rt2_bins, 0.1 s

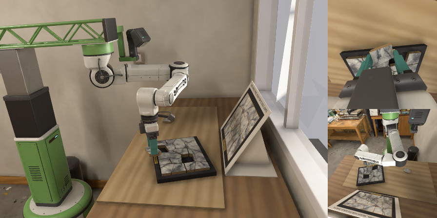R 592 -217 80, 0 0 -100, -35 94 0, 62. Base. Camera 810 -1148 605, -16 92 -35, 99 14 -7

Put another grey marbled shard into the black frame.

0 134 141 127 127 128 115 113 128 128 128
